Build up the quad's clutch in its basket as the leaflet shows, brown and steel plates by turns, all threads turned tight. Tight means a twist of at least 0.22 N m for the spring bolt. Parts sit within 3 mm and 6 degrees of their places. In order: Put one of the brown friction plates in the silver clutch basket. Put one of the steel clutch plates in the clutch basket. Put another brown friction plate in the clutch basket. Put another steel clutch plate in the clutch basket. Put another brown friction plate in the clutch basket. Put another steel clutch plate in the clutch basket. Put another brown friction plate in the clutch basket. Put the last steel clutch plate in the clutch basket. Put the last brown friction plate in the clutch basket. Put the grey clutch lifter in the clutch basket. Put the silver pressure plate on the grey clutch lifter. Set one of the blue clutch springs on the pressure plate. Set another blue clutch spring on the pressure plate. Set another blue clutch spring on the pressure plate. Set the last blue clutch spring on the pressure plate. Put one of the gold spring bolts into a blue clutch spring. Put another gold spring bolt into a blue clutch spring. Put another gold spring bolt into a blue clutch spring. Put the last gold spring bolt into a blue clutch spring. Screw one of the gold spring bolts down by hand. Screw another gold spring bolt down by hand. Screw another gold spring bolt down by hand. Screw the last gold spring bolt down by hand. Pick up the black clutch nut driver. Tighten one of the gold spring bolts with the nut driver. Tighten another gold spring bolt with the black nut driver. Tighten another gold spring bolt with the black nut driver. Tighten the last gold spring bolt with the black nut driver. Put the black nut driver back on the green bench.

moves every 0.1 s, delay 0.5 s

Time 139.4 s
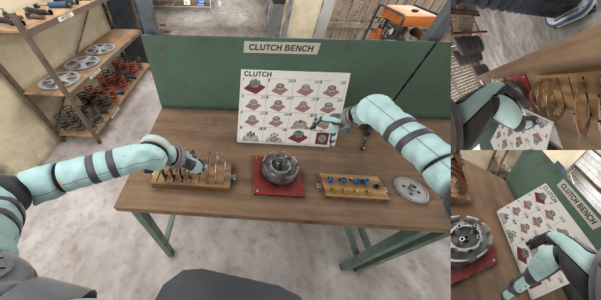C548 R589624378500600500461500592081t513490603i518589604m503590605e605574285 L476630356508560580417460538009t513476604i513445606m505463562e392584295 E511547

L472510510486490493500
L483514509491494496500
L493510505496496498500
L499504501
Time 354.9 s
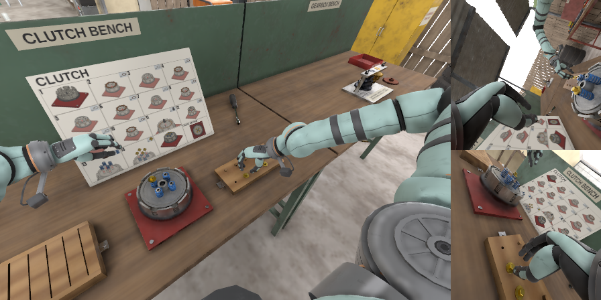C546 R526626351490599504409490541018t513524604i520555605m505555605e602538315 L436591335542570558429565473004t513473605i513448606m506463562e396598237 E471541

hold
hold
R498499498
hold
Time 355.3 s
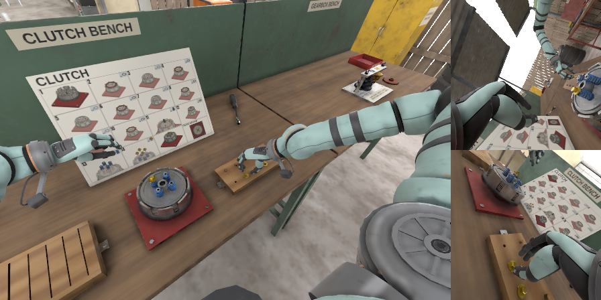C546 R526627351490599505409489540018t513524604i520555605m505555605e602539315 L437591335542570558429565473004t513473605i513448606m506463562e396598237 E471541

R499498498
hold
hold
hold
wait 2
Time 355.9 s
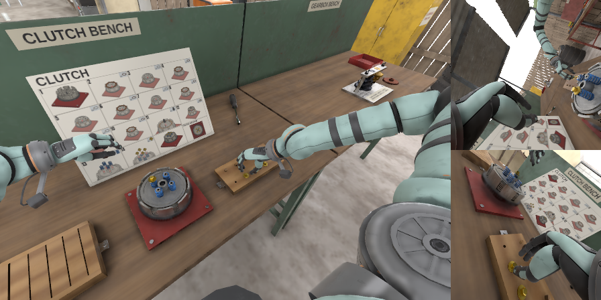C546 R525627351490599505409489540018t513524604i520555605m505555605e602539315 L437591335542570558429565473004t513473605i513448606m506463562e396598237 E471541

R501504499
R502509498500499499500
R501509498
R500508499500500500500
R500504499
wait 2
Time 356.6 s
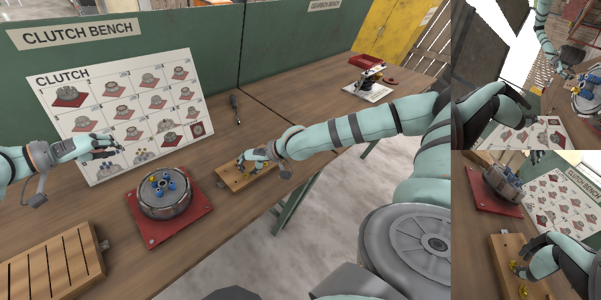C546 R526628351490599504409489540018t513524604i520555605m505555605e602540316 L437591335542570558429565473004t513473605i513448606m506463562e396598237 E471541

Rt500502500i500497500m500498500
Rt500504500i500495500m500496500
Ri500495500m500496500
Rt500504500i500495500m500495500
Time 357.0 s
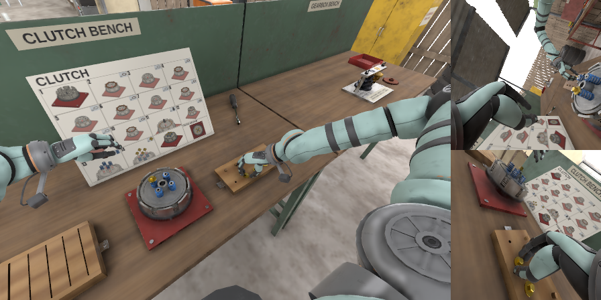C546 R526631351491599504409490539018t513524604i520555605m505555605e601542317 L437591335542570558429565473004t513473605i513448606m506463562e396598237 E471541

Rt500504500i500494500m500495500
Rt500504500i500494500m500495500
Rt500504500i500499499m500495500
Rt500504500m500501500
Rt500502499i499497499m500499499
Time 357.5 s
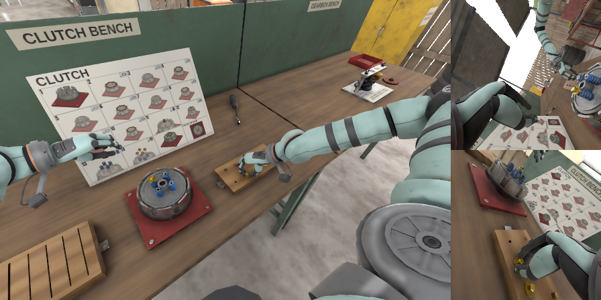C546 R526631351491599504409490539011t513527604i520550605m505551605e601542317 L436591335542570558429565473004t513473605i513448606m506463562e396598237 E471541

Rt501506498i499494499m500497498
Rt501507497i498492498m500494497
R499494499
R499488498m499496498
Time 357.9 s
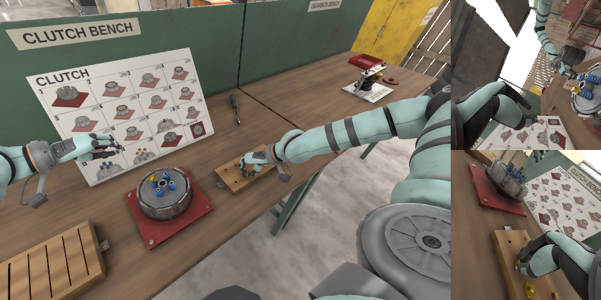C546 R526631351491599504409490539004t513530605i521547606m505547606e601542317 L437591335542570558429565473004t513473605i513448606m506463562e397598237 E471541

R498480497t501508498
R495472496i499495499 L500498498
R488465493
R482461490
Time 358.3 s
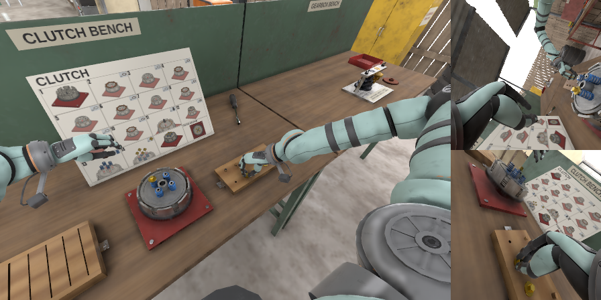C546 R526631351491599504409490539002t513531604i520545605m506546605e601542317 L437591335542570558429565473004t513473605i513448606m506463562e396598237 E471541

R475462486
R470466483
R465472481
R461476480
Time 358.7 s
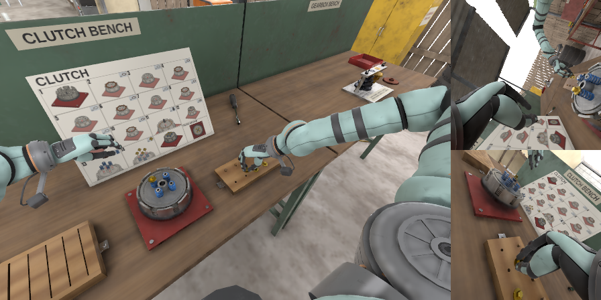C546 R524622350491599504409490539002t512531604i520545606m505546604e602537315 L437591335542570558429565473004t513473605i513448606m506463562e396598237 E471541

R459481479e472497521
R458485477e466497523
R457488477e463497523
R457492477e459500523
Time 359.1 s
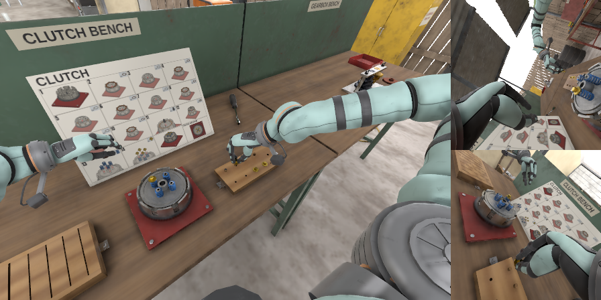C546 R513606344491599504409490539001t512531604i521545606m505546604e602533314 L437591335542570558429565473004t513473605i513448606m506463562e396598237 E471541

R457496477
R457498477
R460503478m500498499
R464507481
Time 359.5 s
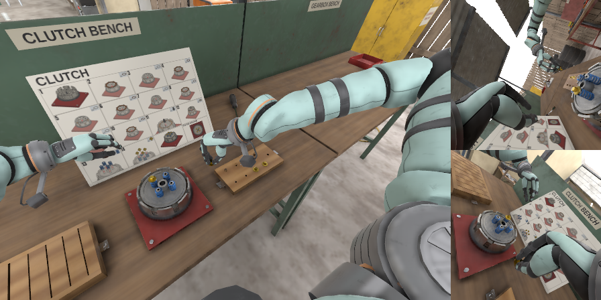C546 R494599335491600504409490539001t512531604i521545606m505546604e591531322 L437591335542570558429565473004t513473605i513448606m506463562e396598237 E471541

R471511484
R480513488
R490510493
R498505497
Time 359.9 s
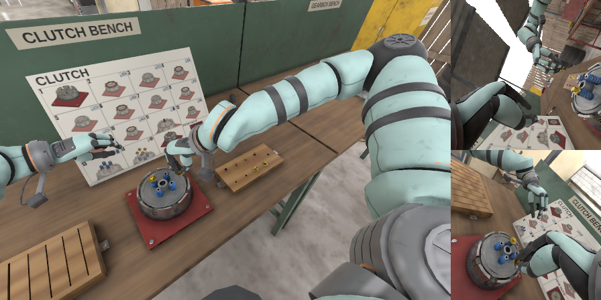C546 R475598326491600504409490539001t512531604i521545606m505546604e571532331 L437591335542570558429565473004t513473605i513448606m506463562e397598237 E471541

hold
R502500499
hold
hold
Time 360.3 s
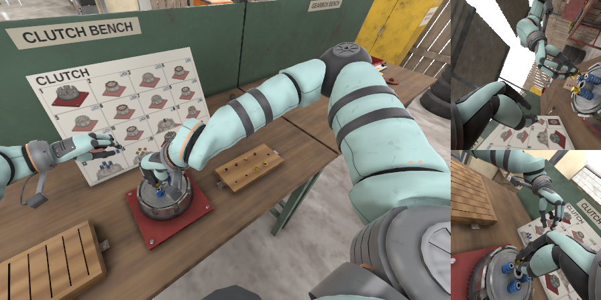C546 R464603320491600504409490539001t512531604i521545606m505546605e556537335 L437591335542570558429565473004t513473605i513448606m506463562e397598237 E471541

hold
hold
Rt500507497i498494497
R501498500
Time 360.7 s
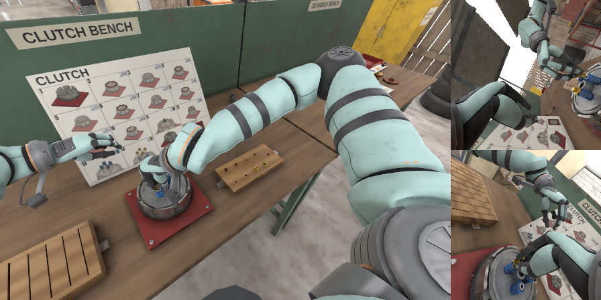C546 R464605320491599504409490539001t512531604i521545606m505546605e554539336 L437591335542570558429565473004t513473605i513448606m506463562e397598237 E471541

hold
R501499499
R501499499
hold
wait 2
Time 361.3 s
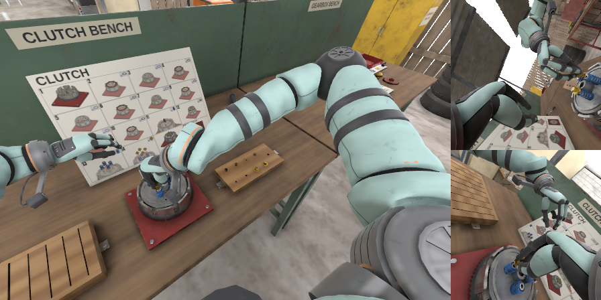C546 R464605320491599504409490539001t511531604i520544605m505546605e554539336 L437591335542570558429565473004t513473605i513448606m506463562e397598237 E471541

Rt503508498i499496499m500497500
hold
hold
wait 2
R500499499
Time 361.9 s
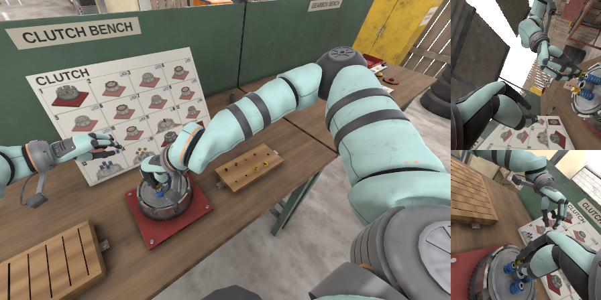C546 R464605320491599504409490539001t511531604i520544605m505546605e555539336 L437591335542570558429565473004t513473605i513448606m506463562e397598237 E471541

hold
R500499500
hold
R500500499
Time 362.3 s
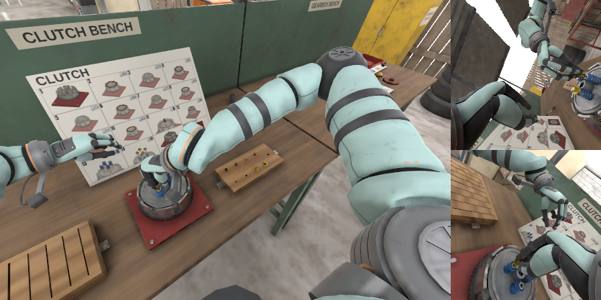C546 R464605320491599504409490539001t512531604i521545606m505546606e555539336 L437591335542570558429565473004t513473605i513448606m506463562e397598237 E471541

R501501499
R501502499
R500502499
hold
R501499499
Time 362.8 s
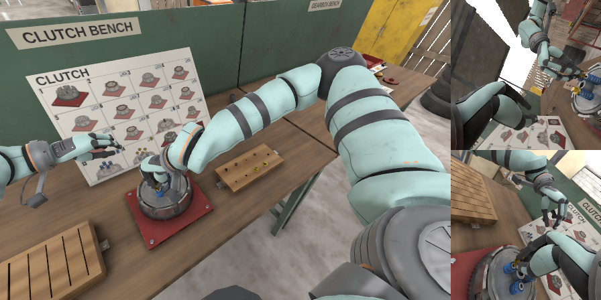C546 R464605320491599504409490539001t512531604i521545606m505546606e555539336 L437591335542570558429565473004t513473605i513448606m506463562e397598237 E471541

hold
hold
R500500499
R500501499
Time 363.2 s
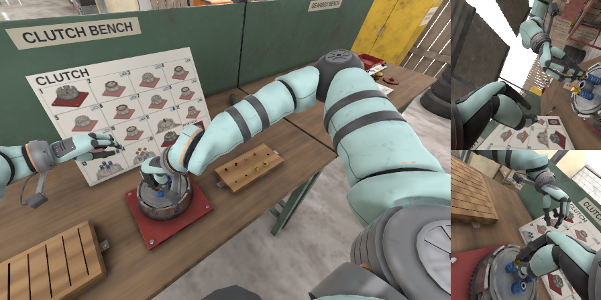C546 R464606320491599504409490539001t512531604i521545606m505546606e554540336 L437591335542570558429565473004t513473605i513448606m506463562e397598237 E471541

R501501499
R501501499500502500500
R500500499500510500500e493500501
R500500499500519500500
R500500499500528500500
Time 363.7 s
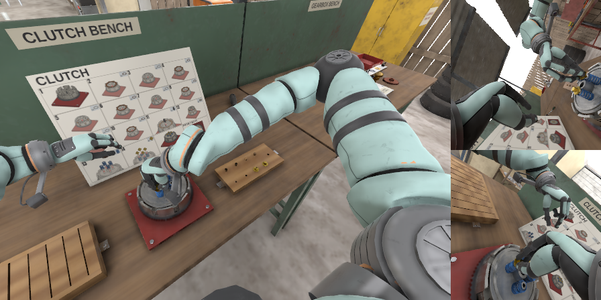C546 R464607320491599504409490539001t512531604i521544606m505546606e554540336 L437591335542570558429565473004t513473605i513448606m506463562e397598237 E471541

R499500499500535500500i498495498m500497498e464498498
R499500499500538500500
R499500499500539500500e453488490
R499500500500538499500
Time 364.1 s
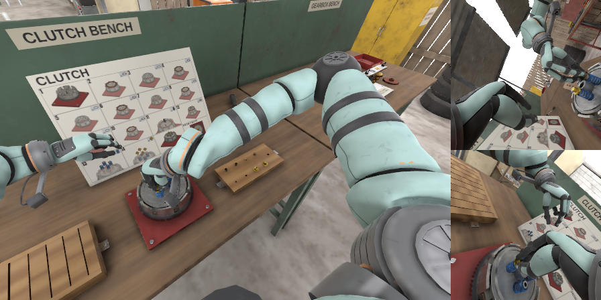C546 R464607320491599505411490545001t512531604i521544606m505546606e553541336 L437591335542570558429565473004t513473605i513448606m506463562e397598237 E471541

R500500500500536499500
R500501498500528499500e463475480
R500502496500519499500e455440457
R501501499500515500500e452430439
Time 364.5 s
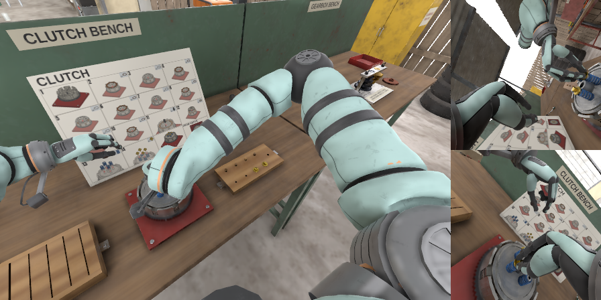C545 R463608320494599508443490582001t512531604i520544605m505546605e538540336 L437591335542570558429565473004t513473605i513448606m506463562e397598237 E471541

R501500501501511500500e469459455
hold
hold
L503499501500500500500
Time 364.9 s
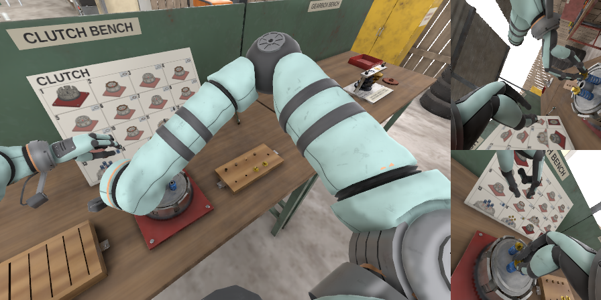C545 R463607320499600509490491599001t511531604i520543605m505546605e521531328 L437591335542570558429565473004t513473605i513448606m506463562e397598237 E471541

Rt504507498i499497499
Rt502503499i500499499m500498499
Rt500501500i500501500m500501500
Rt500499500i500501500
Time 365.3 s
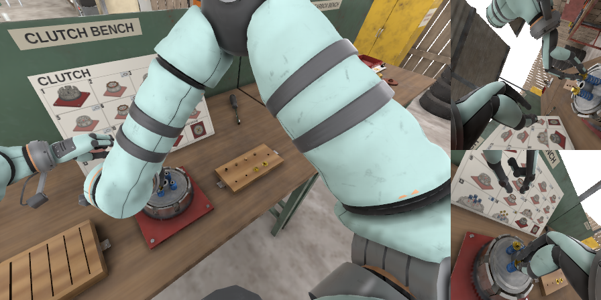C545 R463607321501599510506490599001t511532604i520543605m505547605e508511312 L437591335542570558429565474004t513473605i513448606m506463562e397598238 E471541

Rt500498500i500502500m500502500
Rt500497500i500503500m500503500
Rt501496500i500505500m500505500
Rt502492500i500512500m500508500 L501498500
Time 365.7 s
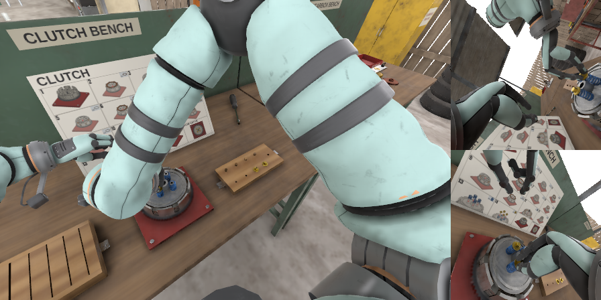C545 R463607321501599510506490599001t511531604i520543605m505546605e507511311 L437591335542569558429565474004t513473605i513448606m506463562e397598237 E471541

Rt503492500i500512500m500508500
Rt503492500i500507500m501504500
Rt501499500i500501500m501500500
R502494500500499500500t500502500
R504488500500497500500
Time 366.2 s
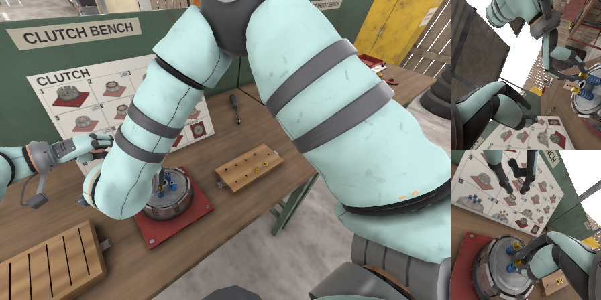C545 R463608320501599510506490599008t510528604i520547605m505551605e508511311 L437591335542570558429565474004t513473605i513448606m506463562e397598237 E471541

R509486503500494500500
R516488507500490500500
R524491512500486501500
R531494516500484500500
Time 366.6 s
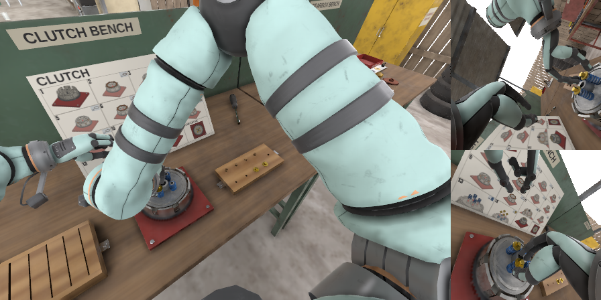C546 R463608320501599510505490599022t513521604i520556605m506556605e507511311 L437591335542570558429565474004t513473605i513448606m506463562e397598237 E471541

R537497519500483500500
R540499519500482500500
R542500519500483500500e576520523
R543501521500483500500
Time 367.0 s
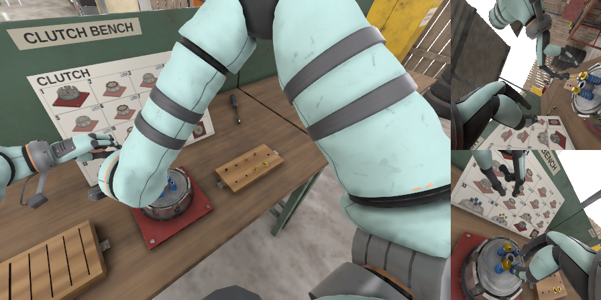C545 R468602323500599510493490599019t513523604i520555605m506555605e515507313 L437591335542569558429565474004t513473605i513448606m506463562e397598237 E471541

R543503522500483500500e584526503
R543504521500483500500e582528492
R543506522501482500500e576528482
R543507522501482500500e566525474
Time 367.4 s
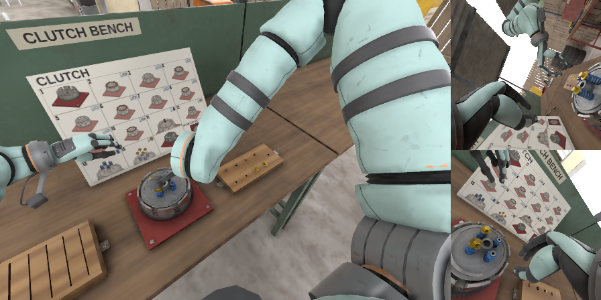C546 R484602331497600509467490594019t513523604i520555605m506555605e539508323 L437591335542570558429565474004t513473605i513448606m506463562e397598237 E471541

R542510522500483500500e553519472
R540513521500483500500e538515475
R537516519500483500500e525512482
R534518516500483500500e513507490
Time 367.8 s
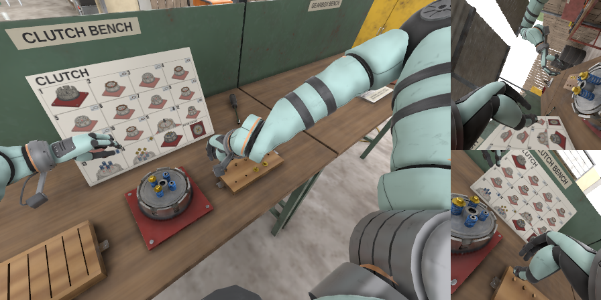C546 R502604341494600508443490582019t513523604i520555605m506555605e576519325 L437591335542570558429565474004t513473605i513448606m506463562e396598237 E471541

R526517512501486500500e501502499
R517515508501489500500e496500504
R512514507501491499500
R510516506501492499500
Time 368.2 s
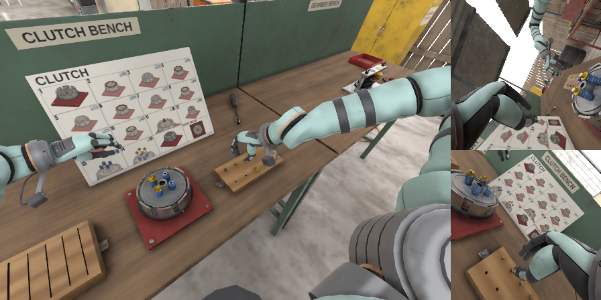C546 R521610350492600506424490564019t513523604i520555605m506555605e600528313 L437591335542570558429565473004t513473605i513448606m506463562e396598237 E471541

R509521504500492500500
R506518502500494500500
R502509499
R500502498
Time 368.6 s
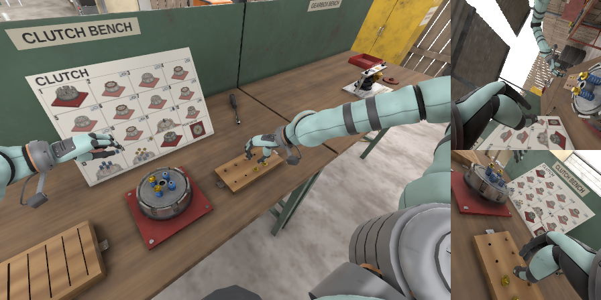C546 R531618356490599504413489548019t513523604i520555605m506555605e603530311 L437591335542570558429565473004t513473605i513448606m506463562e396598237 E471541

R499500497 L499499498
hold
hold
hold
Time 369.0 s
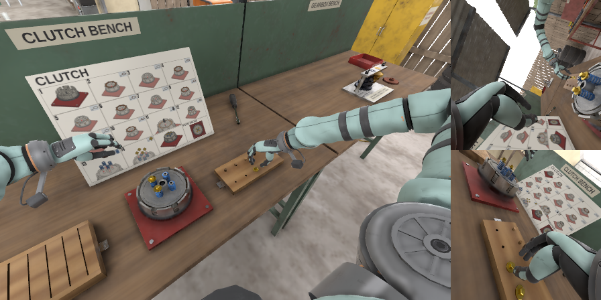C546 R534626358491600503409490540019t513523604i520555605m506555605e604538313 L437591335542570558429565473004t513473605i513448606m506463562e396598237 E471541

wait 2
R499498499
hold
R499498498
hold
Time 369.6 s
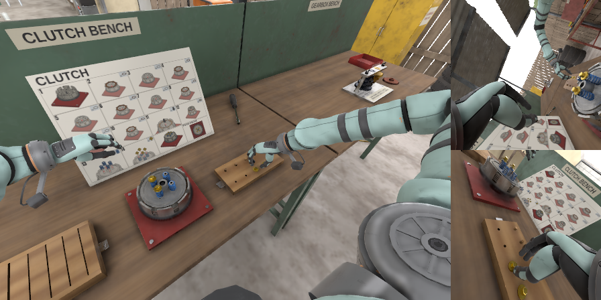C546 R535627358491600504409490540019t513523604i520555605m506555605e604538313 L437591335542570558429565473004t513473605i513448606m506463562e396598237 E471541

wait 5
R501503499
R502508499501500501500
R501509499
R500508499
R500504499
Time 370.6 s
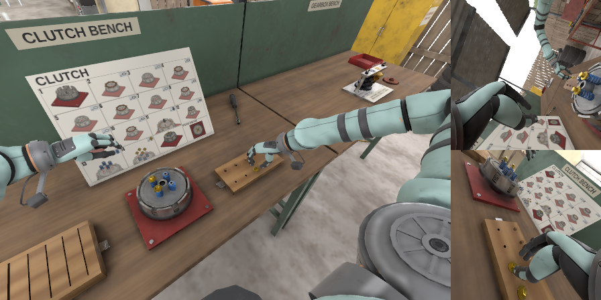C546 R534627358491600504409490540019t513523604i520555605m506555605e604538313 L437591335542570558429565473004t513473605i513448606m506463562e396598237 E471541

hold
Rt500501501
Ri500499501m500498501
Rt500503500i500497500m500495500
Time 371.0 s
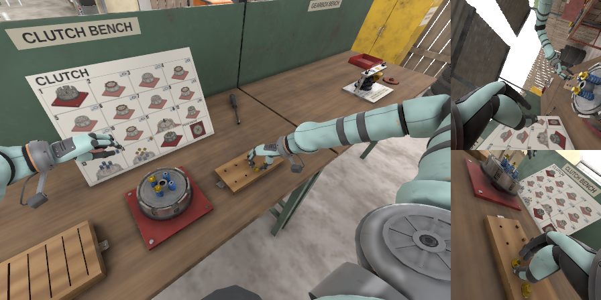C546 R535630358490599504409489540019t513523604i520555605m506555605e604541314 L437591335542570558429565473004t513473605i513448606m506463562e396598237 E471541

Rt500505500i500496500
Rt500505500i500495500m500494500
Rt500504500i500496500m500495500
Rt500505500i500495500m500495500
Rt500505500i500495500m500494500
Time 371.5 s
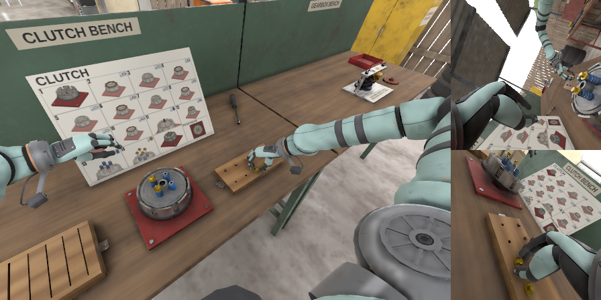C546 R535631358490599504409489540018t513524604i520555605m506555605e604542314 L437591335542570558429565473004t513473605i513448606m506463562e396598237 E471541

Rt500505500i500500499m500498500
Rt500503499i499498499m499498499
Rt501507497i499497498m499497497
Rt501509496i499495498m499496497
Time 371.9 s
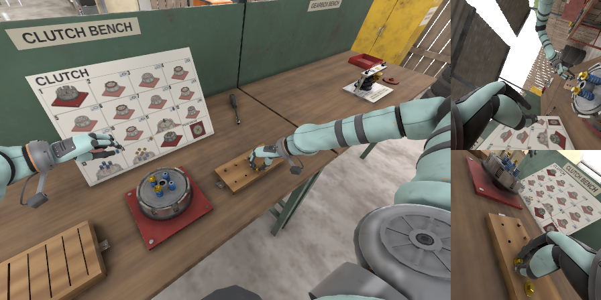C546 R535631358490599504409489540008t513528605i520550605m506548606e604542314 L437591335542570558429565473004t513473605i513448606m506463562e396598237 E471541

R499494499t501508497
R499486498i499495499m500496499
R497478497
R493470496
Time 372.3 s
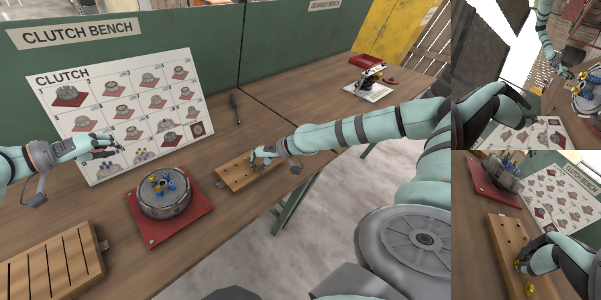C546 R535631358490599504409489540004t513530605i520549605m506546606e604542314 L437591335542570558429565474004t513473605i513448606m506463562e396598237 E471541

R486463494e497479496
R479460491
R471461488
R464466486e491491506
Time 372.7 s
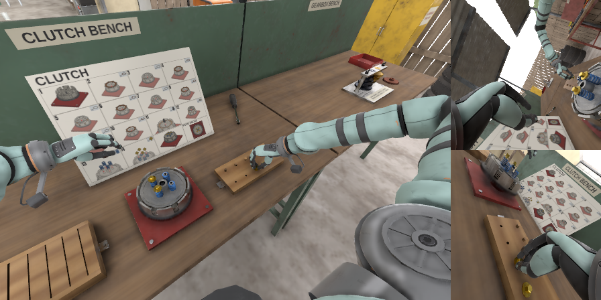C546 R535629358490599504409489540002t513532604i520548605m505545605e604540313 L437591335542570558429565473004t513473605i513448606m506463562e396598237 E471541

R459472485
R457477483
R455481482t499508497i499495498
R453485482
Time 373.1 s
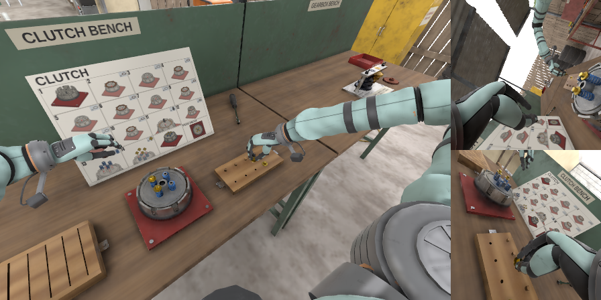C546 R529614356490599505409489540002t513532604i520548605m505544605e604532310 L437591335542570558429565473004t513473605i513448606m506463562e396598237 E471541

R453489482
R453492481
R453495481e456497521
R453499482
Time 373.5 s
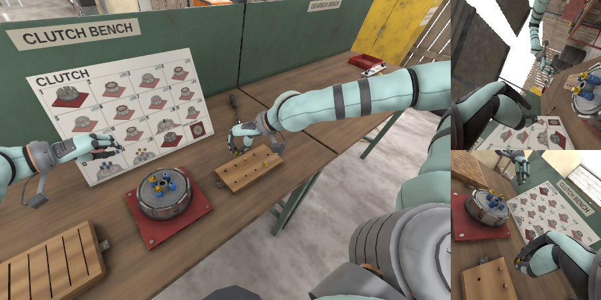C546 R512602350490599505409489539002t513532604i520548605m505544605e598528315 L436591335542570558429565473004t513473605i513448606m506463562e396598237 E471541

R456503483
R460506484
R469511487
R478514491
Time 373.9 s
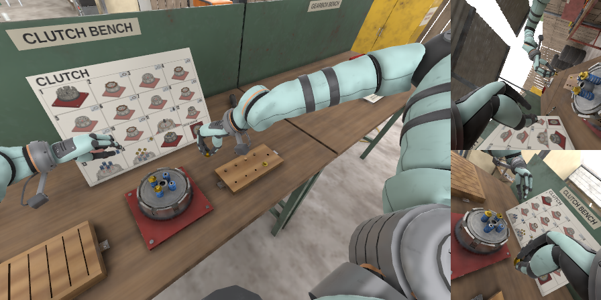C546 R491598342491599505409490539001t513531604i520547605m505544605e584526324 L437591335542570558429565473004t513473605i513448606m506463562e397598237 E471541

R489510494
R498504498
R501501499
R501500499
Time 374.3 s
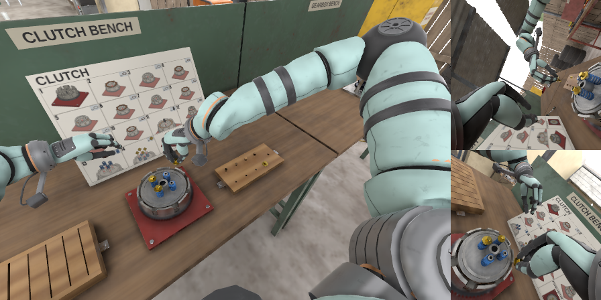C546 R472599335491599504409490540001t513531604i520547605m505544605e565527332 L437591335542570558429565473004t513473605i513448606m506463562e397598237 E471541

hold
hold
hold
hold
